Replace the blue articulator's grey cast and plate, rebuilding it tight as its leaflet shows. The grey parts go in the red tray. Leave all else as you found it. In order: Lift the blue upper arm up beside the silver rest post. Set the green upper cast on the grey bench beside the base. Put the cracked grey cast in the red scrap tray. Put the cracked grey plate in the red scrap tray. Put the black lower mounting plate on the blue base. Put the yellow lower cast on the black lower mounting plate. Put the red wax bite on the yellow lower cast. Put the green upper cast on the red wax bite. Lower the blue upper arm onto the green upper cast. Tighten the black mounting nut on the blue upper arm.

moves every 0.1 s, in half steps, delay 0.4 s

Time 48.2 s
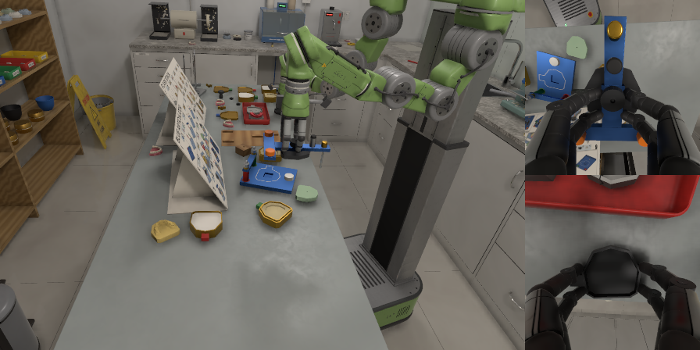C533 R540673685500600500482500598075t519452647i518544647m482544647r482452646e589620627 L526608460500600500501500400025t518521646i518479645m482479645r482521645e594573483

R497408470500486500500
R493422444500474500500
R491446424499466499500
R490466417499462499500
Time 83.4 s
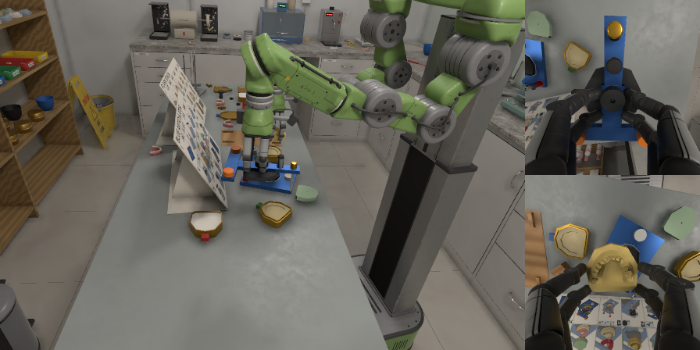C533 R516635531500600501517501402071t519456647i518543647m482541646r482459646e586600553 L502608432500600500491500400025t518521646i518479645m482479645r482520645e573572449

R490534474500536500500
R494552478500534500500e492526494
R498574486499522501500
R500586494499510501500
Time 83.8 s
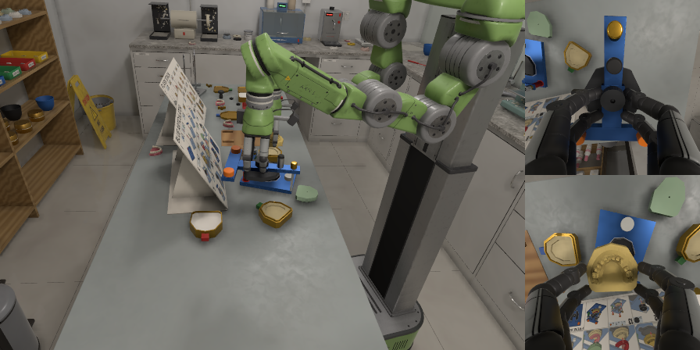C533 R514639526500600500493500400071t519456647i518543647m482541646r482459646e582603550 L502608432500600500491500400025t518521646i518479645m482479645r482520645e573572449

R501574501
R503554503
R503538503
R503526500
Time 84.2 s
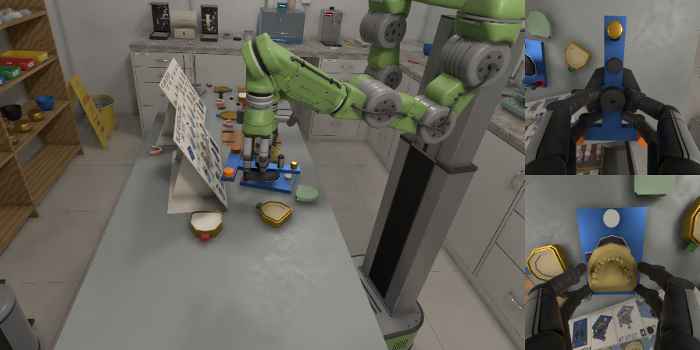C533 R512655523501600501476501403071t519456647i518543647m482541646r482459646e582611549 L502608432500600500491500400025t518521646i518479645m482479645r482520645e573572449

R503512500
hold
hold
hold
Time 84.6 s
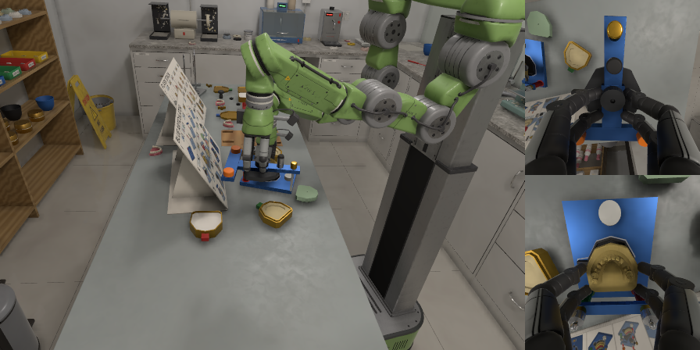C533 R512662523500600500476500403071t519456647i518543647m482541646r482459646e583616550 L502608432500600500491500400025t518521646i518479645m482479645r482520645e573572449

hold
hold
hold
R501498501
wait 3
R503506503499502499500
R504514504
R504516504499502499500
R503516503
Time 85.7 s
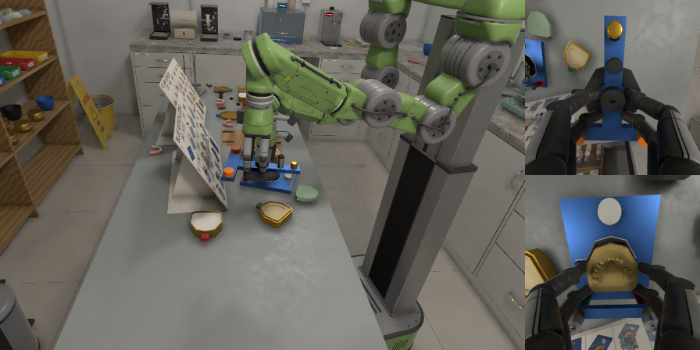C533 R512663523500600500476500403071t519456647i518543647m482541646r482459646e583616550 L502608432500600500491500400025t518521646i518479645m482479645r482520645e573572449

R501514501
R503512500
hold
R503500500
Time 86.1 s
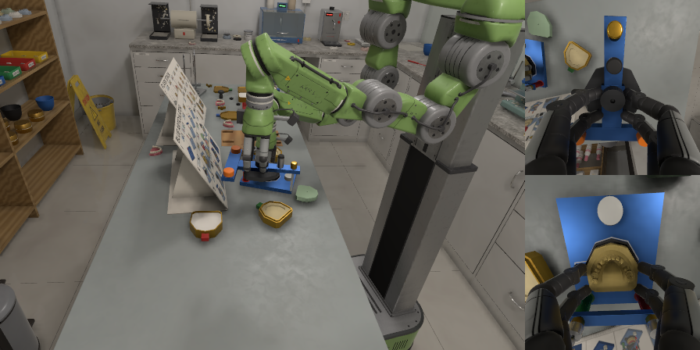C533 R512666523501600499475500403071t519456647i518543647m482541646r482459646e583617550 L502608432500600500491500400025t518521646i518479645m482479645r482520645e573572449

hold
hold
Rt500507500i500491500m500492500r500508500
Rt500499500i500500501m500500501r500500501
Ri500501500m500501500r500499500
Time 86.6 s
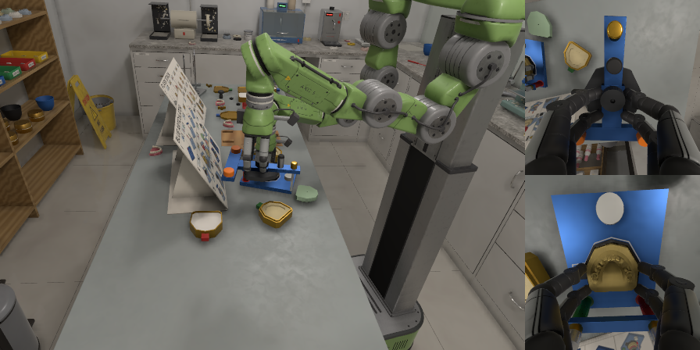C533 R512668523501600499475500403074t519455647i518545647m482543647r482458647e583618550 L502608432500600500491500400025t518521646i518479645m482479645r482520645e573572449

Rt500498500i500501500m500501500r500499500
Rt500498500i500502500m500502500r500498500
Rt500497500i500503500m500502500r500498500
Rt500495500i500505500m500507500r500493500
R501498501t500495500i500503500m500506500r500494500
R501488501t500496500m500504500r500496500
R501472501
R501446501t500501500
R503420500t500502500
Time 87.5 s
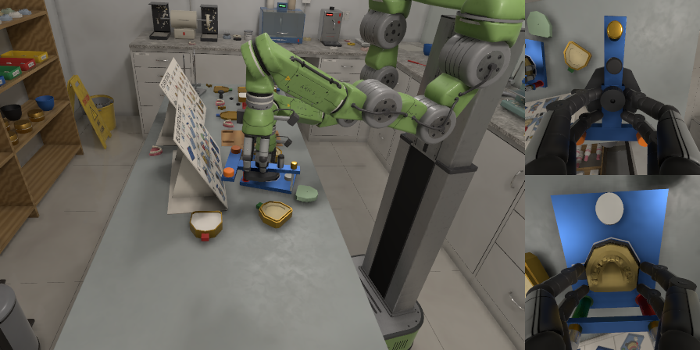C533 R512668523501600500475500403083t519450647i518549647m482548647r482452647e583618550 L502608432500600500491500400025t518521646i518479645m482479645r482520645e573572449

R501402507500502500500
R502396517500506500500
R497416548501514499500t500501500
R495448585501522499500
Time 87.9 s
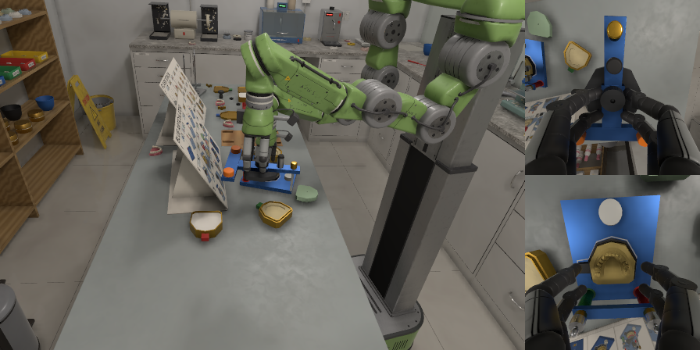C533 R512658523501600499475499403083t519450647i518549647m482549647r482451647e582614550 L502608432500600500491500400025t518521646i518479645m482479645r482520645e573572449

R495478609501528499500
R494492616501532499500
R493500619501532499500
R494502616501532499500
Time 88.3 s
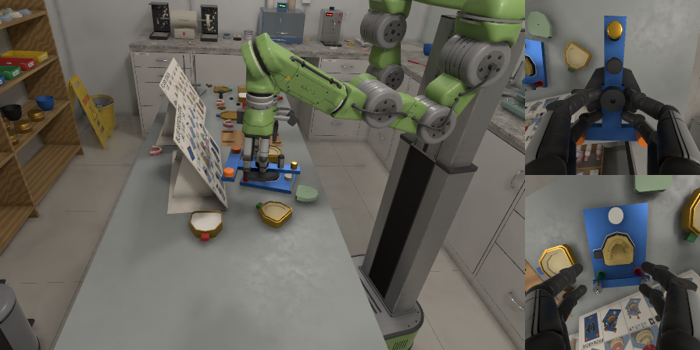C533 R512642533501600499466500406082t519451647i518549647m482549647r482451647e582605552 L502608432500600500491500400025t518521646i518479645m482479645r482520645e573572449

R495504614503532500500
R495504614503532500500
R494504616501532501500
R494504616501532501500
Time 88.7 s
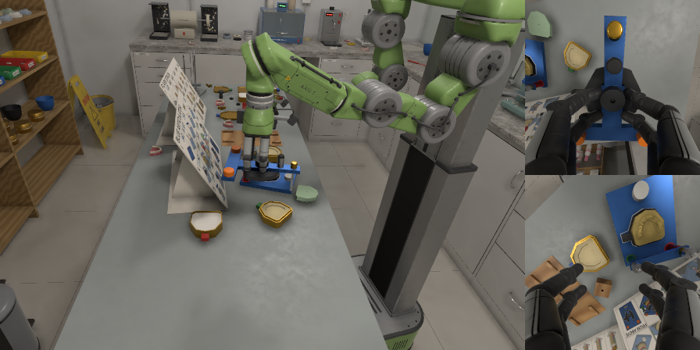C533 R510641556501600499446500416082t519451647i518549647m482549647r482451647e582605558 L502608432500600500491500400025t518521646i518479645m482479645r482520645e573572449

R494504616503532500500
R494504616503532500500
R495502614503530500500
R495502614501530501500
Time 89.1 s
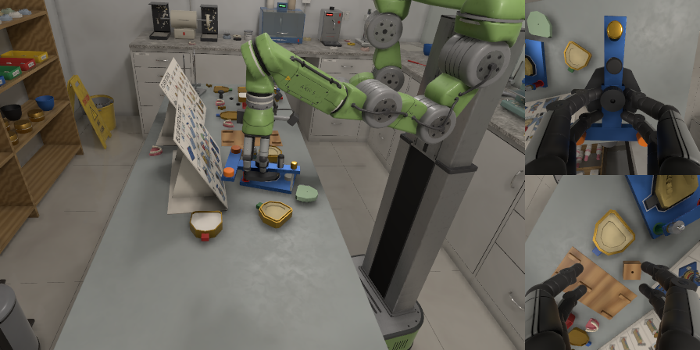C533 R508642583501600499426500432082t519451647i518549647m482549647r482451647e579605565 L502608432500600500491500400025t518521646i518479645m482479645r482520645e573572449

R495502614503532503500
R495504614504532502500
R494504613503532500500
R492502614501532501500
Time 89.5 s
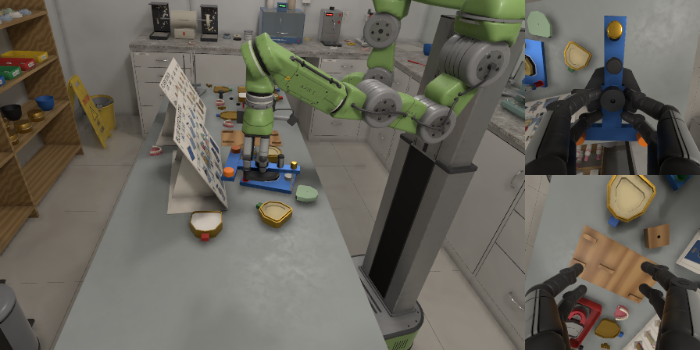C533 R507643604501600499415500448082t519451647i518549647m482549647r482451647e573605574 L502608432500600500491500400025t518521646i518479645m482479645r482520645e573572449

R492506614501532501500
R495510612504530502500
R496520603504528502500
R496530592503526503500
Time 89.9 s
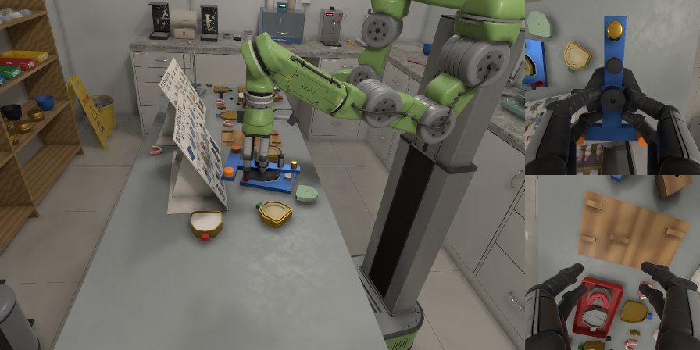C533 R505645628501600499405501469082t519451647i518549647m482549647r482451647e565604586 L502608432500600500491500400025t518521646i518479645m482479645r482520645e573573449

R496536565503518503500
R498536534503510503500
R500524508
hold
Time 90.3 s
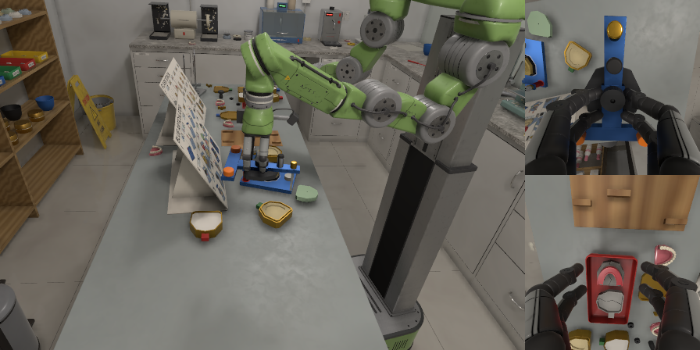C533 R504650649501600499401501489082t519451647i518549647m482549647r482451647e560600599 L502608433500600500491500400025t518521646i518479645m482479645r482520645e573573449

hold
hold
hold
hold
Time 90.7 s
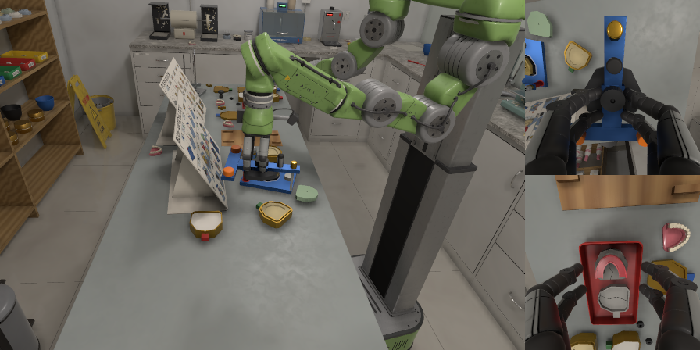C533 R503655654500600500400500493082t519451647i518549647m482549647r482451647e559600602 L502608432500600500491500400025t518521646i518479645m482479645r482520645e573572449

hold
R503498497
hold
hold
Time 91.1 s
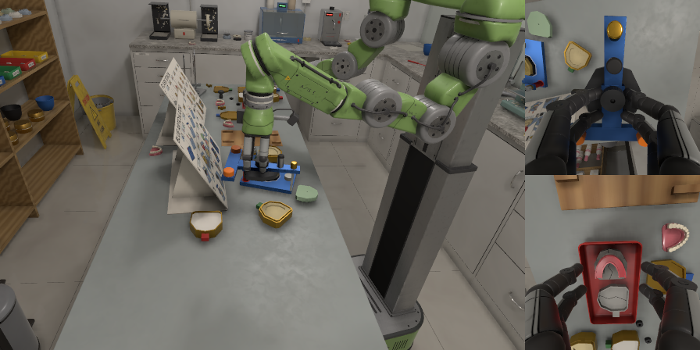C533 R503655654500600500400500493082t519451647i518549647m482549647r482451647e559600602 L502608432500600500491500400025t518521646i518479645m482479645r482520645e573572449

R503496497
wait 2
R508510500t500503500i500498500m500497500r500503500
R511524501i500497500m500496500r500504500
R511544501t500508500i500489500m500489500r500511500
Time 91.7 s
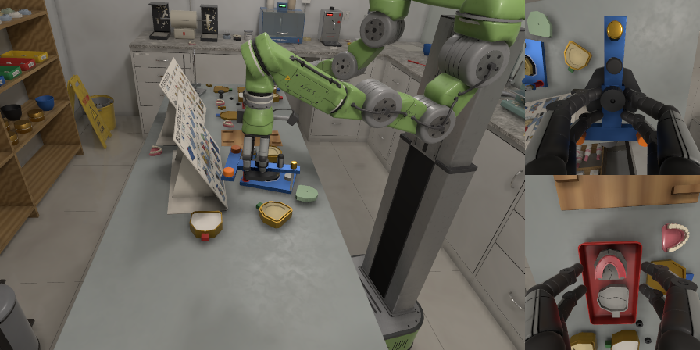C533 R503655654500600500400500493082t519451647i518549647m482549647r482451647e559600601 L502608432500600500491500400025t518521646i518479645m482479645r482520645e573572449

R507556499t500499500i500500499m500500499r500501500
R504552499t500504500i500493499m500492499r500508499
R504534499t500498500i500504500m500504500r500496500
R503514500t500499500r500496500
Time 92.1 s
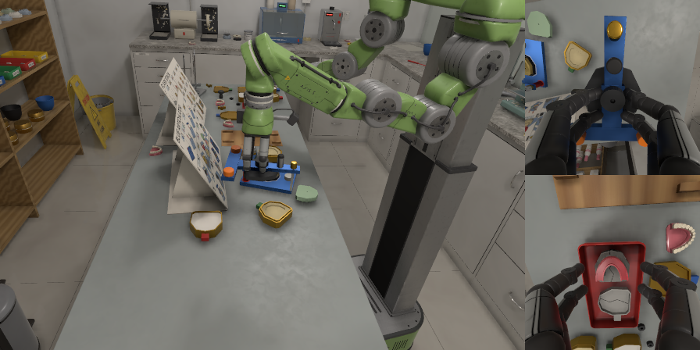C533 R504662654500600500400500493071t519456647i518543647m482543647r482458647e560602601 L502608432500600500491500400025t518521646i518479645m482479645r482520645e573572449

Ri500504500
hold
hold
Rt500503500i500498500m500497500r500503500
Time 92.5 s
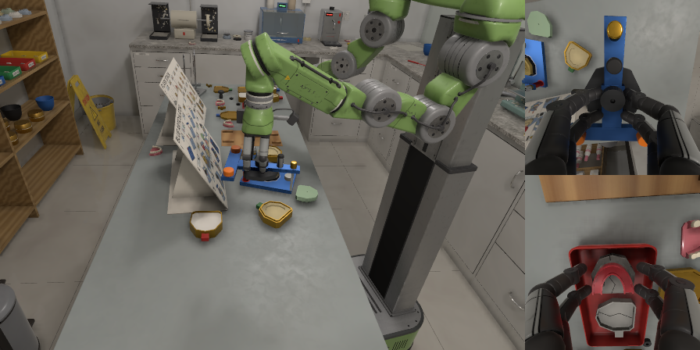C533 R504669654500600500400500493073t519455647i518544647m482544647r482457647e561603601 L502608432500600500491500400025t518521646i518479645m482479645r482520645e573572449

Rt500505500i500492500m500495500r500505500
Rt500505500i500495500
R503498497t500505500i500495500m500495500r500505500
Rt500505500i500495500m500495500r500505500
Rm500495500r500505500
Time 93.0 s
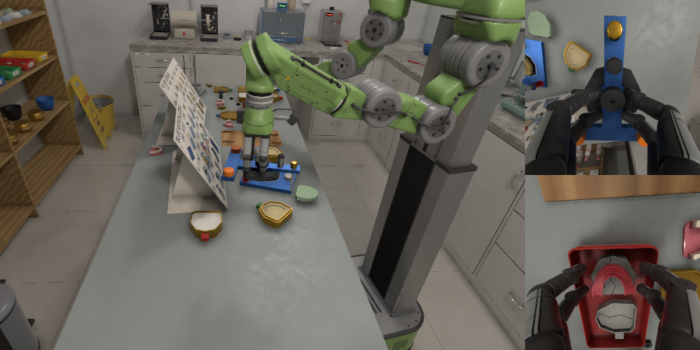C533 R504668654500600500400500493068t519458647i518542647m482543647r482457647e561603601 L502608432500600500491500400025t518521646i518479645m482479645r482520645e573572449

Rt500503499i500495499m500494499r500505499
Rt500506499i500491499m500490499r500510499
R503494500t500508499i500488498m500486498r500514498
R503482500t500499501i500502501m500497500r500502500
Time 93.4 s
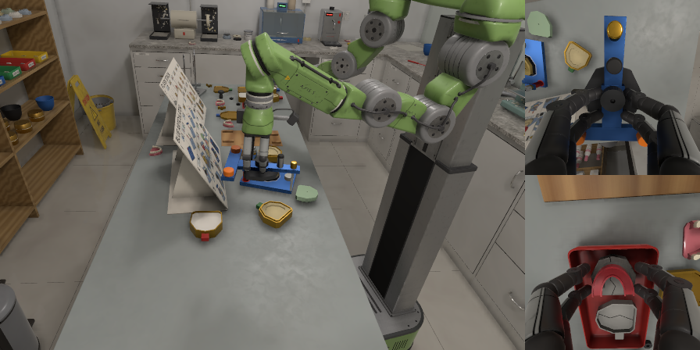C533 R504669654500600500400500493059t519463647i518538647m482539647r482461647e561604601 L502608432500600500491500400025t518521646i518479645m482479645r482520645e573572449

R503464497r500502500
R505438490500498500500m500497500r500503500
R505420479500494500500i500503500m500496500
R507424448500486500500r500505500
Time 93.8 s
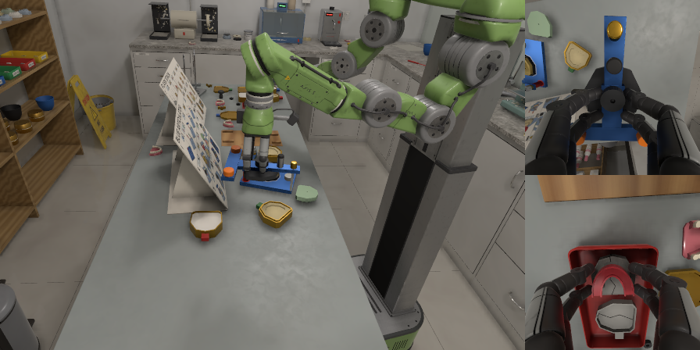C533 R504667654500600500400500493048t519467646i518531646m482538647r482462647e561603601 L502608432500600500491500400025t518521646i518479645m482479645r482520645e573572449

R510440416499478499500m500495500
R513460394499472499500
R512472387499470499500m500494499r500506499
R515484385499468499500
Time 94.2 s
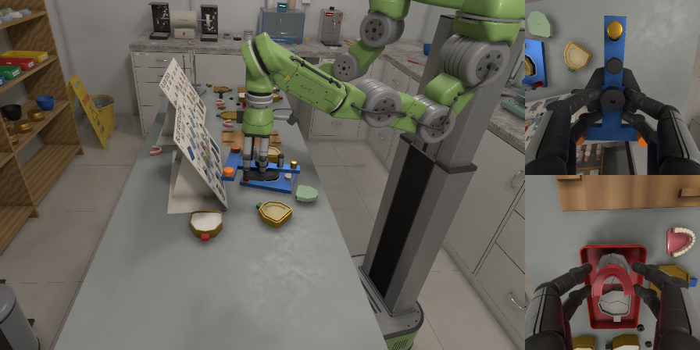C533 R505654650499600501401499488056t519464647i518536647m482538647r482461647e562604598 L502608433500600500491500400025t518521646i518479645m482479645r482520645e573572449

R515488385497468497500m500493499r500507499
R515490385497468497500m500493499
R513490386499470499500r500507499
R512492385499470499500m500492499r500508499
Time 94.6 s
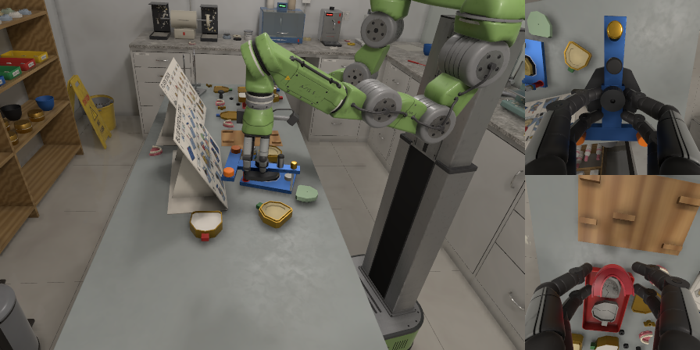C533 R507647628499600501405499468056t519464647i518536647m482538647r482462647e568608585 L502608432500600500491500400025t518521646i518479645m482479645r482520645e573572449

R514492383499468499500
R514490383497468497500m500491499
R515490385497468497500r500509499
R513490386499468499500
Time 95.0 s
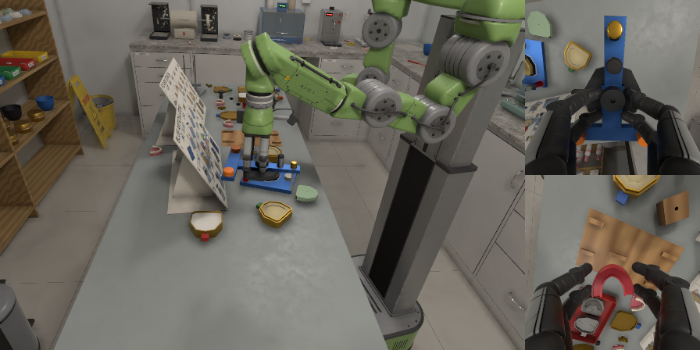C533 R509645605499600501414500449056t519464647i518536647m482538647r482462647e575610573 L502608432500600500491500400025t518521646i518479645m482479645r482520645e573572449

R515492385497468500500m500490499
R513492386497468500500m500490498r500510499
R513492386499468499500
R513490386499470499500m500489498
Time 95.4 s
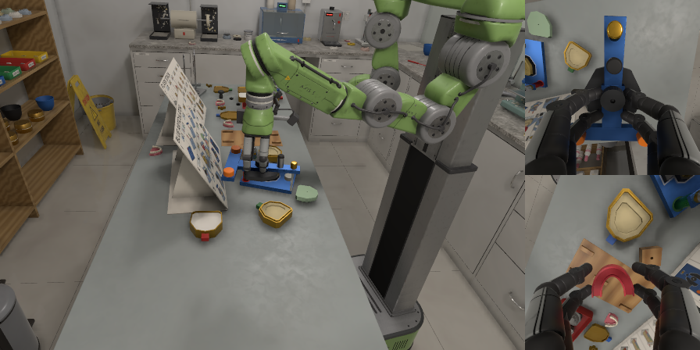C533 R512643578500600501430501429056t519464647i518536647m482538647r482462647e582609564 L502608432500600500491500400025t518521646i518479645m482479645r482520645e573572449

R515492385497470500500r500511499
R515492385497468500500
R515496388499468499500r500512498
R515502388499468499500m500489499
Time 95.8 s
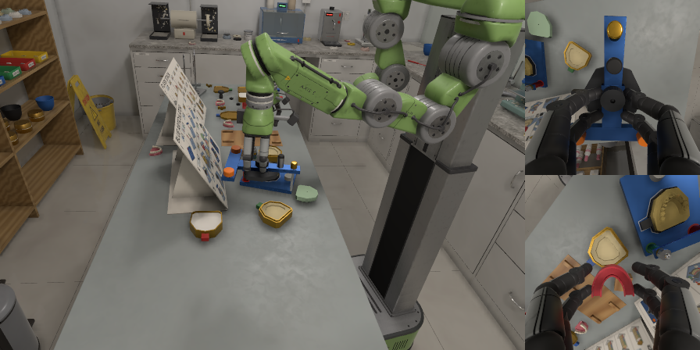C533 R514641555500600501447501415056t519464647i518536647m482537646r482462647e586607558 L502608432500600500491500400025t518521646i518479645m482479645r482520645e573572449

R513514392497470500500m500488499r500513498
R510540416497476500500
R507564445497484500500
R506566473m500487498r500513498
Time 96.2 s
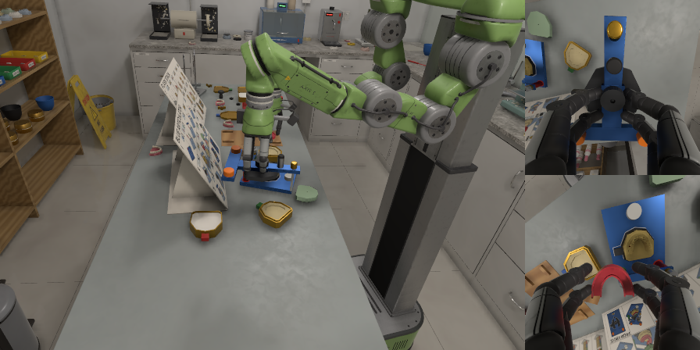C533 R517641532500600501467501406056t519464647i518536647m482538646r482462647e586606553 L502608432500600500491500400025t518521646i518479645m482479645r482520645e573572449

R505554493
R504540502r500514498
R503530503m500486498
hold
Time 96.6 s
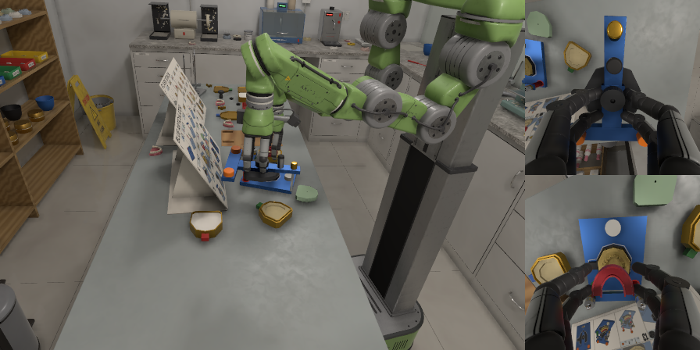C533 R517653521501600500476501403056t519464647i518536647m482538647r482462647e585614550 L502608432500600500491500400025t518521646i518479645m482479645r482520645e573572449

R501504501
Rm500485498r500515498
hold
R503498500
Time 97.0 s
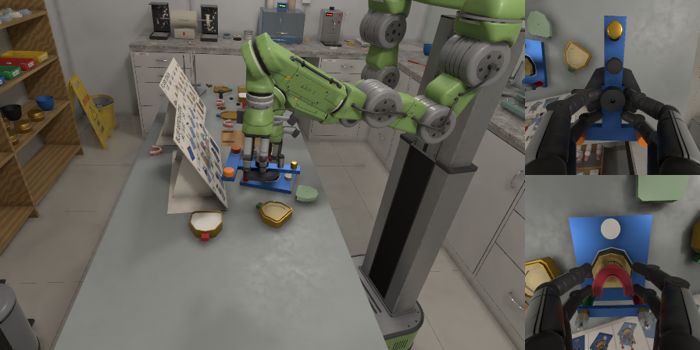C533 R518658522500600500476500403056t519464647i518536647m482538647r482462647e585618550 L502608432500600500491500400025t518521646i518479645m482479645r482520645e573572449

Rr500516498
Rm500484498
Rm500484497r500516497
hold
Rm500483497
Rr500516497
R501500504r500517497
Rm500482497
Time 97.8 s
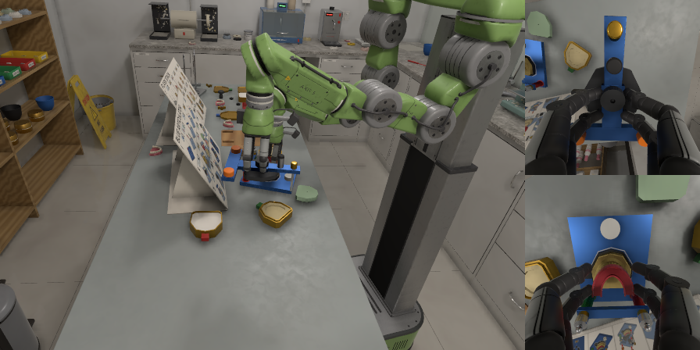C533 R518659521500600500476500403056t519464647i518536647m482538647r482463647e586619550 L502608432500600500491500400025t518521646i518479645m482479645r482520645e573572449

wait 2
R503506500
R503514503501500499500m500481497r500518497
R503518503
R503518503m500481496r500518496
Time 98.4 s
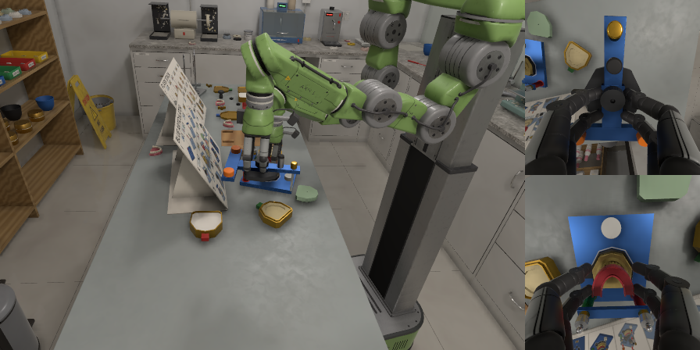C533 R517659522500600500476500403056t519464647i518536647m482538647r482463647e586619551 L502608432500600500491500400025t518521646i518479645m482479645r482520645e573572449

R503516500
R503512500m500480496
Rr500519496
hold
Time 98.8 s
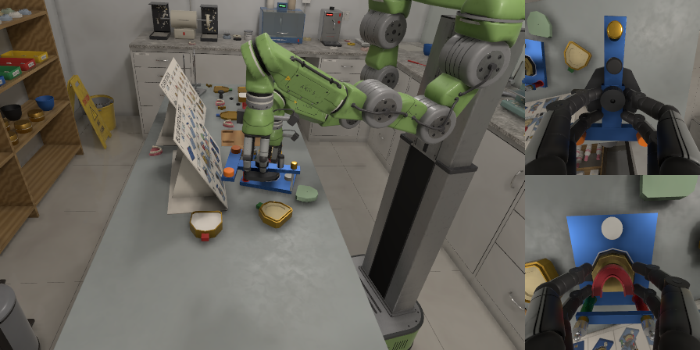C533 R518662522501600501476501403056t519464647i518536647m482537647r482463647e586620551 L502608432500600500491500400025t518521646i518479645m482479645r482520645e573572449

R503500500m500480496
hold
Rm500479496
Rr500520496
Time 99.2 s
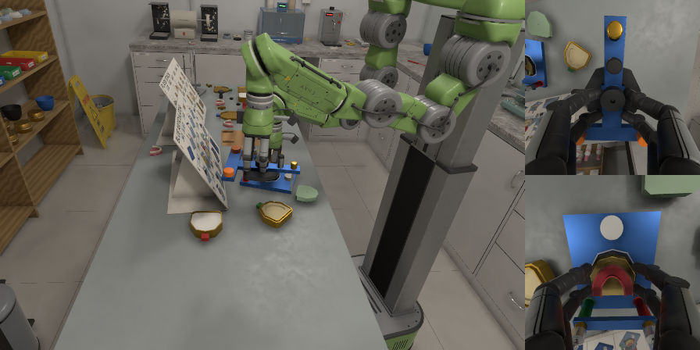C533 R518664522501600500476501403056t519464647i518536647m482537647r482463647e586621551 L502608432500600500491500400025t518521646i518479645m482479645r482520645e573572449

Rt500497500i500503500m500482497r500517497
R501498501t500492500i500509500m500488498r500511498
Rt500486500i500514500m500496500r500504500
Rt500486500i500515500m500502501r500498501
Rm500505501r500495501
Rm500507500r500493500
Rm500510500r500490500
